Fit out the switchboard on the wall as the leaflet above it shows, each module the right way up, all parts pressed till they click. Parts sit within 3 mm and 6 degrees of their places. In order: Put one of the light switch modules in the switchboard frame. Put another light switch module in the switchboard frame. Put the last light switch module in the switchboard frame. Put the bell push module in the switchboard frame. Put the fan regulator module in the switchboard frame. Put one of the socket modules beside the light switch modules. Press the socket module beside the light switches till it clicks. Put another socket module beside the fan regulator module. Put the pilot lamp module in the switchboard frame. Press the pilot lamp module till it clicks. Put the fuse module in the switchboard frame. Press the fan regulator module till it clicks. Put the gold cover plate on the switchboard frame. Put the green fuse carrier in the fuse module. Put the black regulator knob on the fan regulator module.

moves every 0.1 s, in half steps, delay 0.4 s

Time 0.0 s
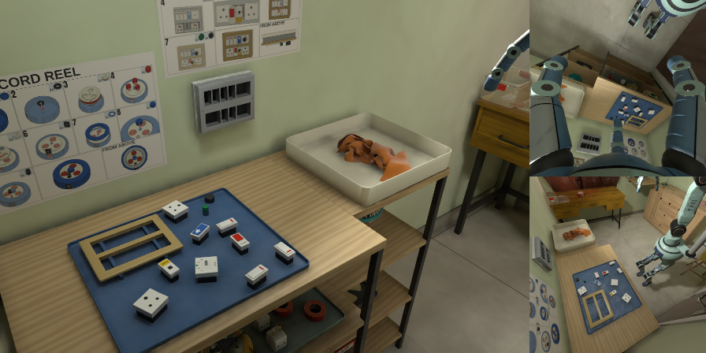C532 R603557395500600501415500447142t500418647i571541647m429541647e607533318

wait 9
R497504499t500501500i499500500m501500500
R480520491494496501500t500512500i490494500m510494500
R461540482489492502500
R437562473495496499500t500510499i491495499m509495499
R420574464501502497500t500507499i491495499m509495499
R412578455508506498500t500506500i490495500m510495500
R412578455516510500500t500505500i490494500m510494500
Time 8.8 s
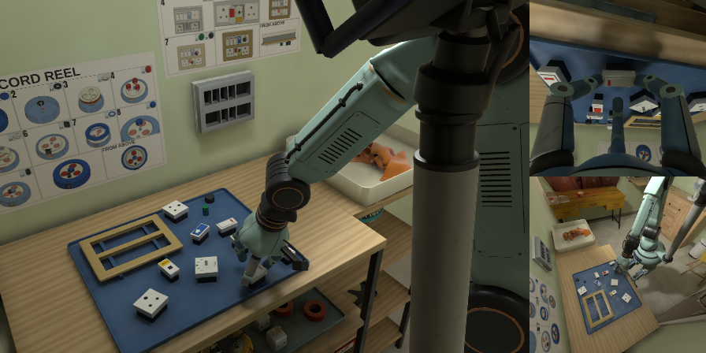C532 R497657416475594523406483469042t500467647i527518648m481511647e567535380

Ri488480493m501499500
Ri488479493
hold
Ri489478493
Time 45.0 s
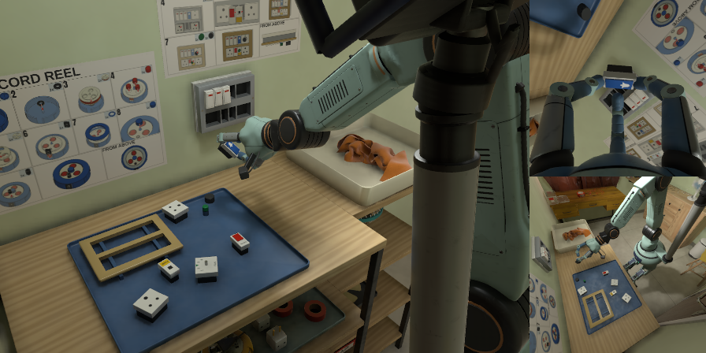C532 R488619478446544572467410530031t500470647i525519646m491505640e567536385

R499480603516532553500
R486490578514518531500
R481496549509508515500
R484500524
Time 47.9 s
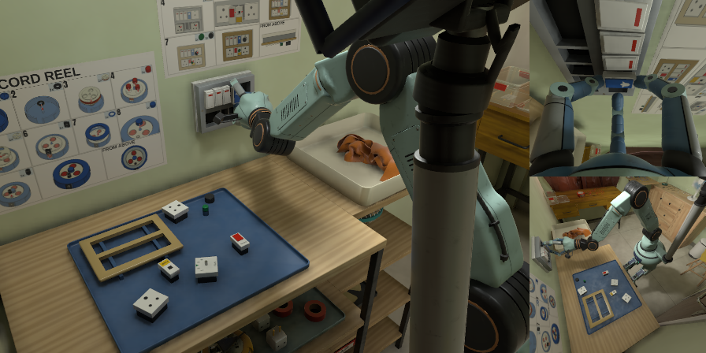C532 R488608520468500595545412515032t500470647i526518646m491505640e549553409

R491500512
R491500512
R491500512t499516494i488478492
R489500513
R489500513
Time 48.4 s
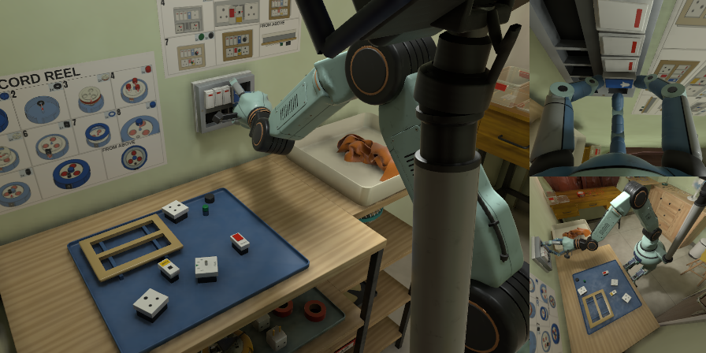C532 R487608521468500595545412515032t500470647i526518646m491505640e549553409

R493500511
R493500511i482486492
hold
hold
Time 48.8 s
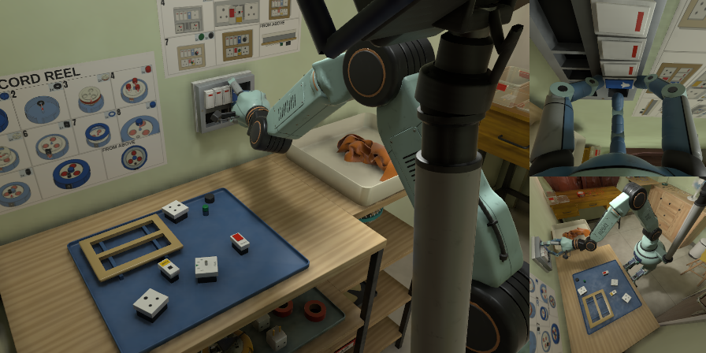C532 R486607523468500595545412515031t500471646i527518646m491505640e548554410

Ri484482493
hold
hold
R499498505t500507498i492491497
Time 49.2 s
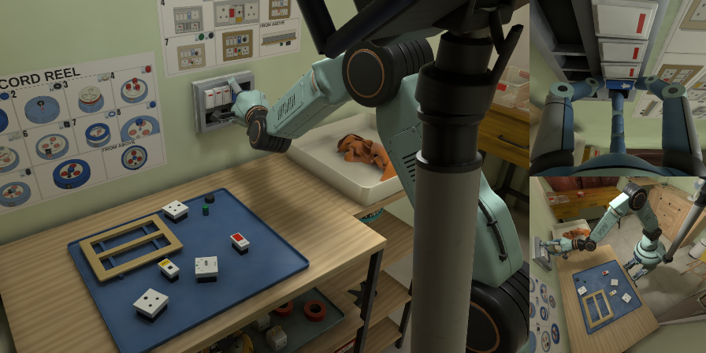C532 R486608523468500595545412515031t500472646i525521646m491505640e548554411

R501498502t500501500i499500500
R502498499t500498500i502501500m498501500
R503498498t500496500i503502500m496502501
Rt500490500i509503500m484510504
R502498496t500488500i510501500m481511505
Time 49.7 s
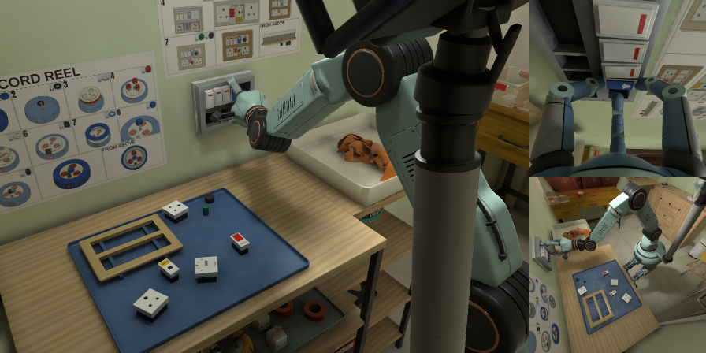C532 R486608523468500595544412515031t500472646i525521646m491505640e548554411

R505500492t500493501i506498501m482511505
R507500489t500498500i501496500m488507503
R511500484t500501500i499497500m493504502
R516500476m496502501
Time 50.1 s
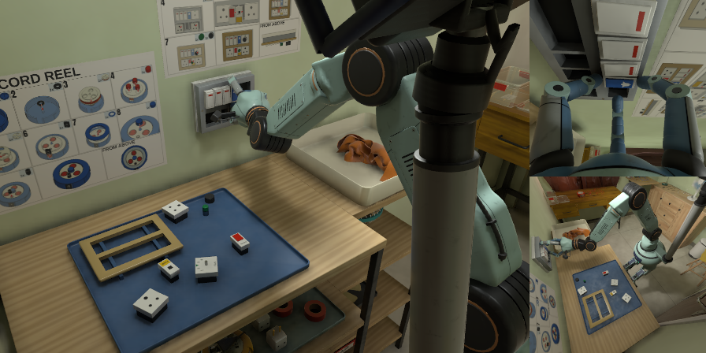C532 R486608522468500595545412515047t500464646i531524646m483510642e548554410

R525502459495498496500i500499500
R529500440489494493500
R529502408479486485500
R521506384472478477500
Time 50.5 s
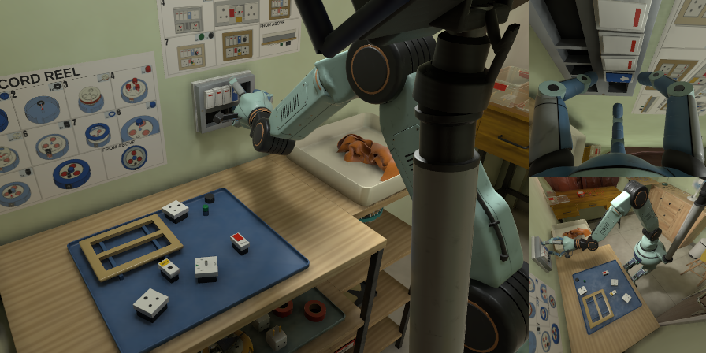C532 R489608519468500595545412515062t500460646i534521646m467519646e549552409

R510510373467470473500
R496516374464464468500
R485520378464460463500
R475522377465458461500
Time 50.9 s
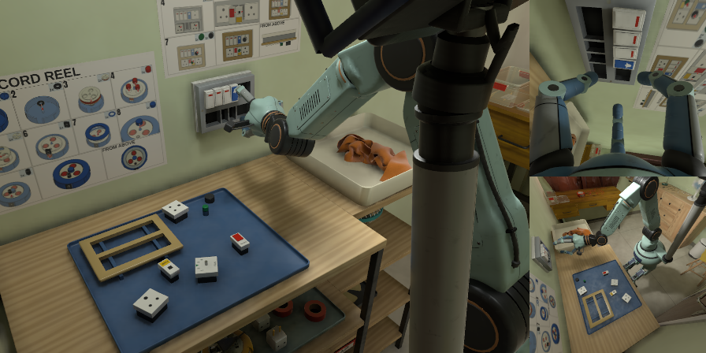C532 R494609503462513591536411528063t500460646i534520646m466519646e556544399

R470528376466452455500
R462532376466448451500
R455540380466446443500
R451546380467446441500
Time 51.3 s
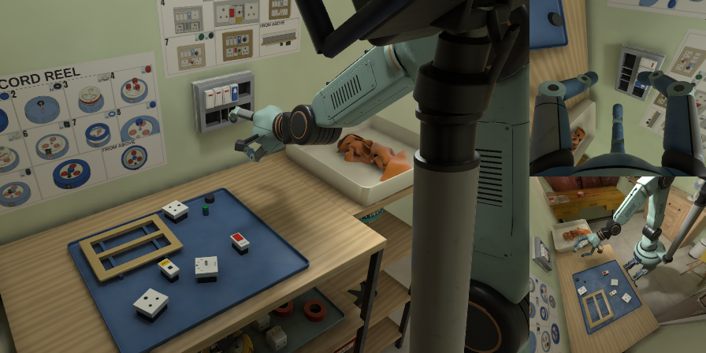C532 R493613475447545572503416554063t500460646i534520646m466520647e571534381

R450556386470446439500
R449570393472446438500
R452588405474450438500
R458600423478460443500
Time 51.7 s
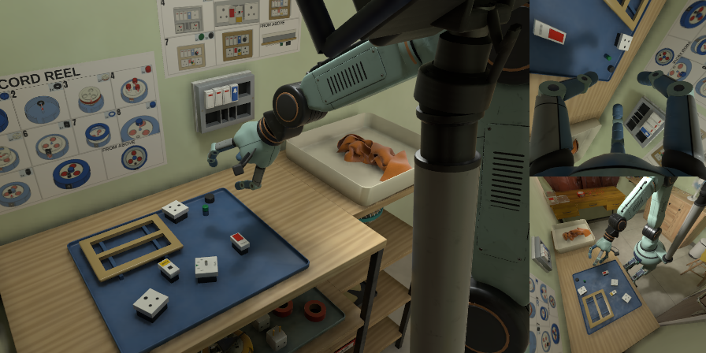C532 R485622448450578537451439563063t500460646i534520646m466520647e575533375

R473590451482474459500
R487568478488488477500
R498536492494494490500
hold
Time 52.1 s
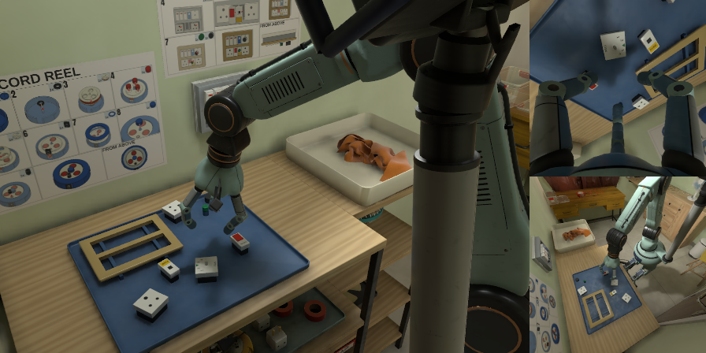C532 R476640425484598508412482545063t500460646i534520646m466520647e559538385

R500502500500500500500
hold
hold
hold
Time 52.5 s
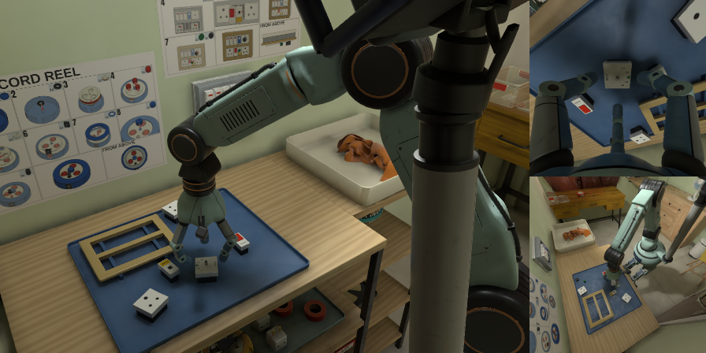C532 R474652420500600500407500537063t500460646i534520646m466520647e543547391

R502512499
R502522499
R502524499
R500522500
R500516500
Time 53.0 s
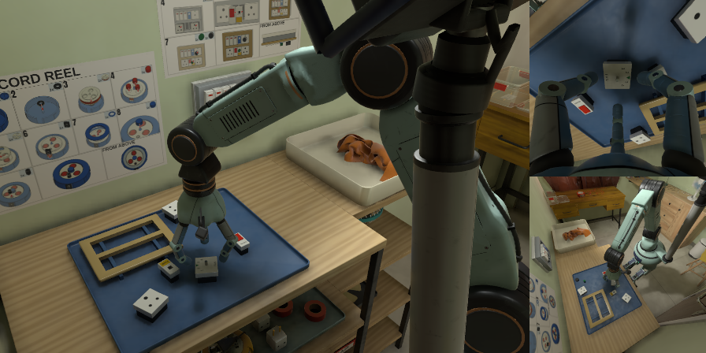C532 R474652420500600500407500537063t500460646i534520646m466520647e542547391

R500510500
hold
hold
hold
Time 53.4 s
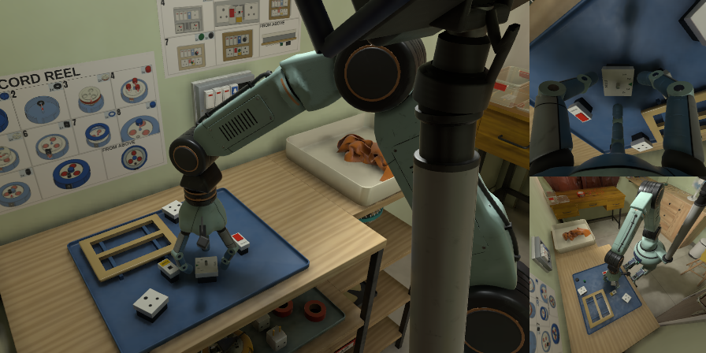C532 R474657420500600500407500537063t500460646i534520646m466520647e541548392

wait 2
Rt500511500i490494500m510494500
hold
Rt500512500i490494500m510494500
Rt500501500i499499500m505497500
Rt500508497i490492496m508495496
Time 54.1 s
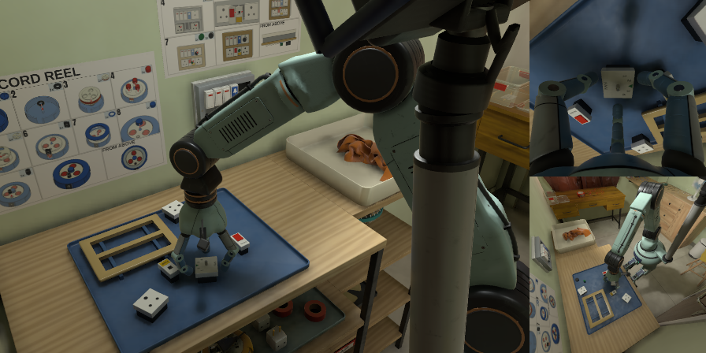C532 R474658420500600500407500537062t500460646i534520646m466519647e540548392

Rt500516493i480485490m517491491
Rt500522491i473482486m522488487
Rm519489489
Ri475481486m518490490
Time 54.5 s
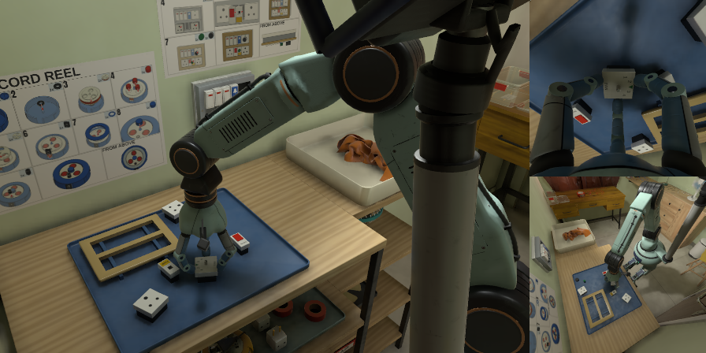C532 R474658420500600500407500537045t500468647i528518647m477513647e540548392

Rm517490491
Ri476480486
hold
hold
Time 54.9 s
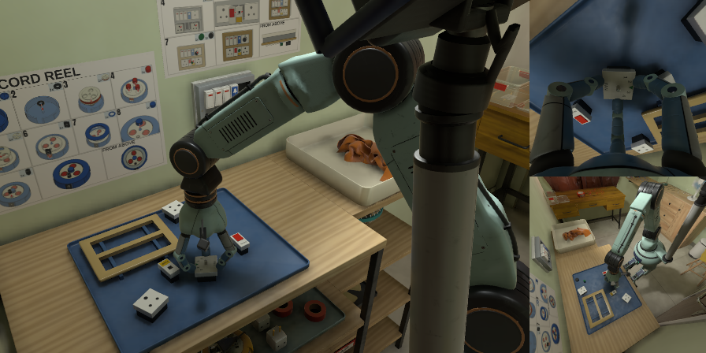C532 R474658420500600500407500537040t500470646i526518646m481511644e540548392

R503468505504502507500
R511434514510508517500i476479486m518492491
R529408536517518532500
R542398561524530544500
R554402582529540552500
R559418593530544554500
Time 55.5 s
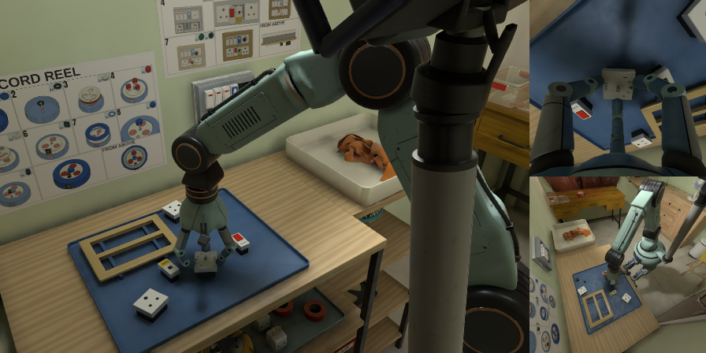C532 R474653421496600502408495538040t500469646i526518646m481511644e542547391

R560430607531546556500
R559440614531546556500
R558448619530544557500t500521491i476478486m516492492
R554456621529540555500
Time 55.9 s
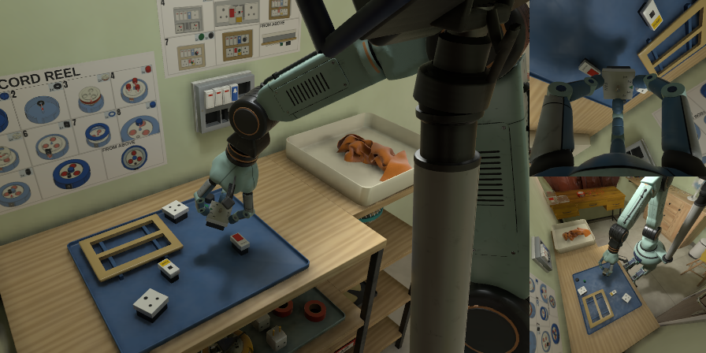C532 R483633436466591525427458555040t500469646i526517646m481511644e565535382

R552460630527536556500
R548466634526530554500
R538472636526524550500
R525476639526518547500
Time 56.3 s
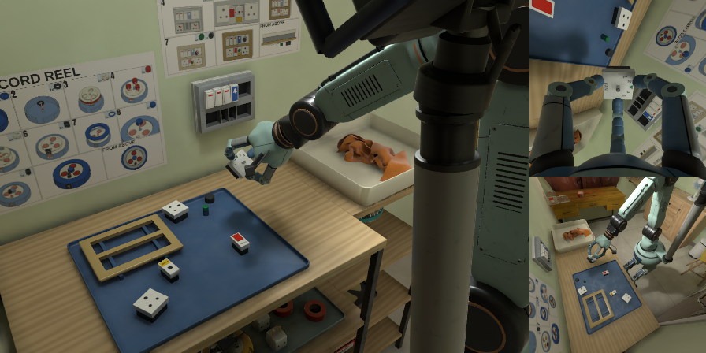C532 R494619461446563556473424559040t500469646i527517646m481511644e577532374

R509484642527512545500i477478486m516492493
R494490637524506539500
R480498606518502526500
R475502571513500513500
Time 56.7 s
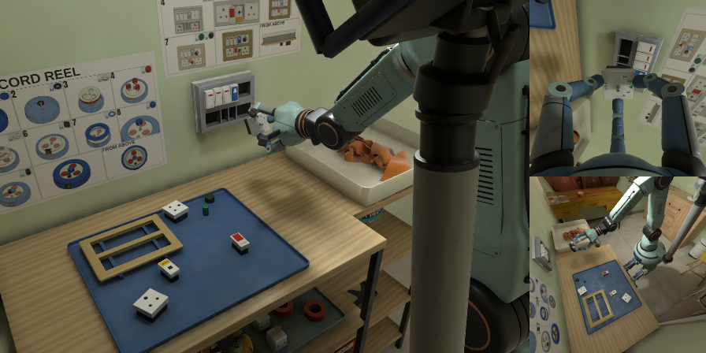C532 R503610490441529576516412545040t500469646i527517646m481511644e571535383

R479502538508500505500
R487502517
R494504509
R496504505m514492493
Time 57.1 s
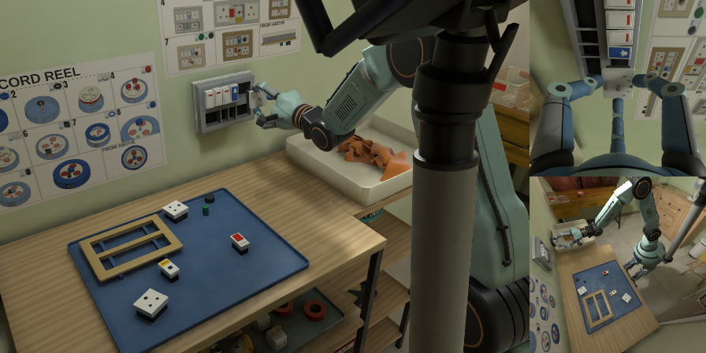C532 R500607516440503580539413532040t500469646i527516646m482511644e562545406

R496502505
hold
hold
hold
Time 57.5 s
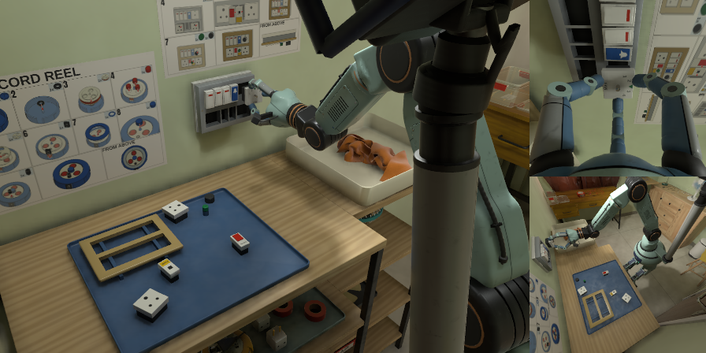C532 R498607520440500580540413530040t500469646i527516646m482511644e560549410

hold
Ri477478485m513493494
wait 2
R500500504499498503500
R500500507500494504500
R495500510
R492500514
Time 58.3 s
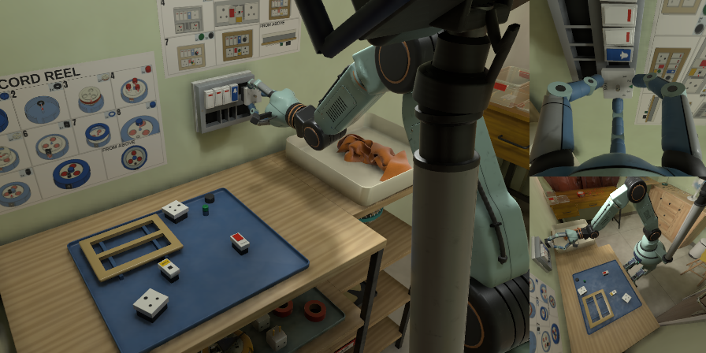C532 R498607520440500580540413530040t500469646i527516646m482511644e560549411

R489500513
R489502513i477477485m512493494
R491500512
R492500510
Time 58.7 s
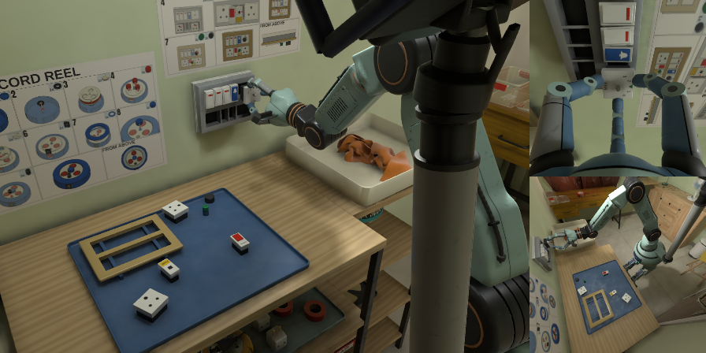C532 R497607522438499578541414531040t500469646i527516646m482511644e559550413

R494498509
R494500509m511494495
hold
R499500503
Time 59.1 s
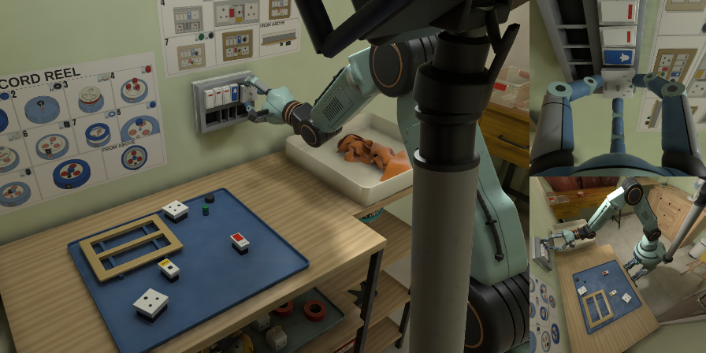C532 R495607525438499578540414531040t500469646i528516646m482511644e558552414

R500498500
hold
hold
hold
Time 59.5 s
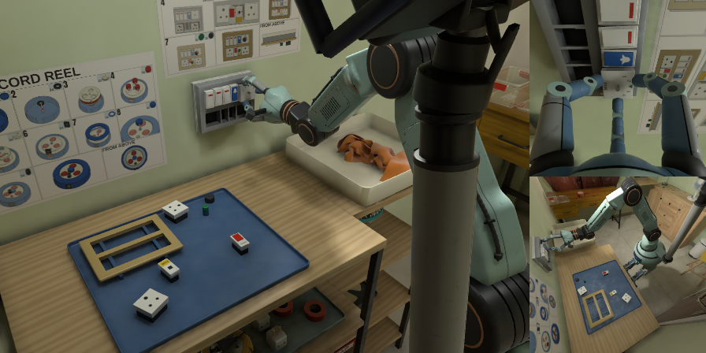C532 R494607526438499578540414531040t500469646i528516646m482511644e558553415

R496500505
R493500511t501523490m510494496
R491500512
R491500512
R491500512
R489500516
R487500517
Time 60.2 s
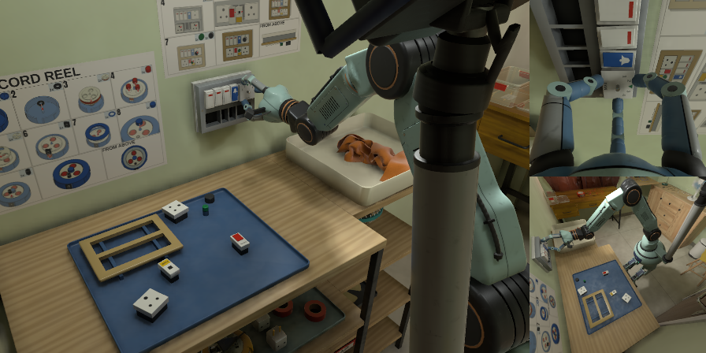C532 R493607527438499578540414531040t500469646i528516646m482511644e557554416

R489500516t500521492i473485487m518490489
hold
hold
hold
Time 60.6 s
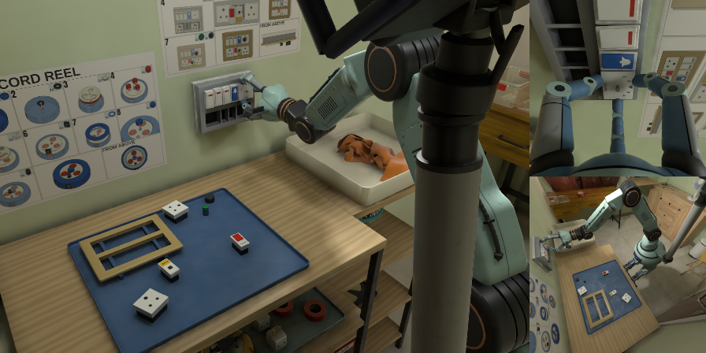C532 R492607528438499578540414531040t500469646i528515646m482510644e557555417

hold
hold
R497500507t500511497i486491495m509495496
R502500499t500499500i499500500m501500500
R502500496t500498500i502501500m498501500
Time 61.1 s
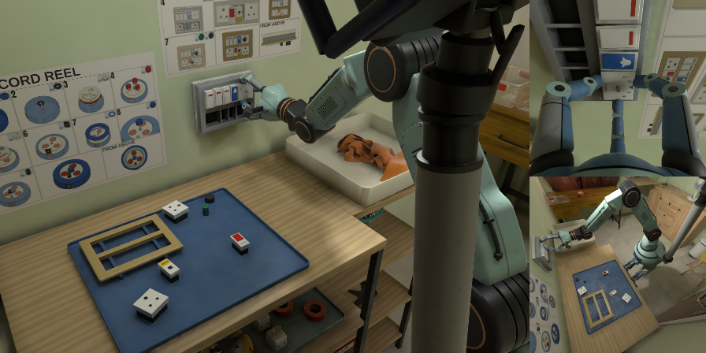C532 R492607529437499578540414531039t500469645i527517645m483510643e557555418

R502498496t500496500i503502500m497502500
Rt500493500i506503500m488507501
R502500496t500492500i506502500m486508502
R505502492t500495501i504501501
R508500490t500499501m494503502
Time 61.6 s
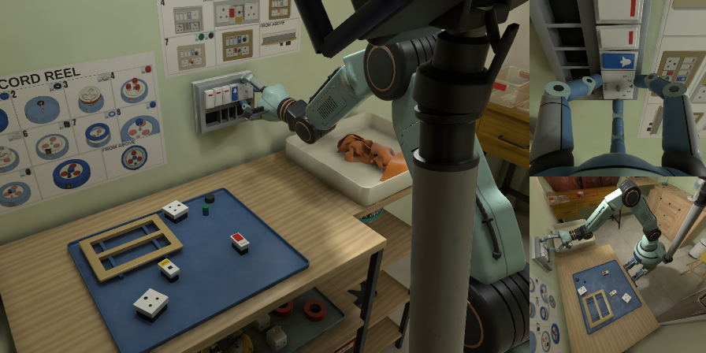C532 R492607528438499578540414531043t500467646i528518646m481511644e557555417

R511500484m497501501
R516500476
R524498458496500498500t500501500
R528498439490502495500
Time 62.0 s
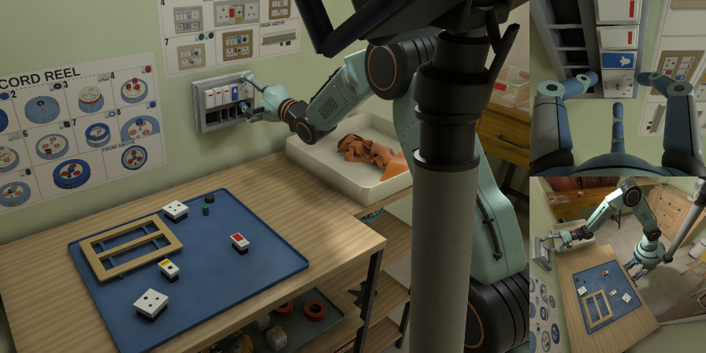C532 R493607527438499578540414531061t500459646i534520646m469518645e557554416

R526496407482502490500
R517498380475500485500
R500500369471498483500
R485502367469494484500
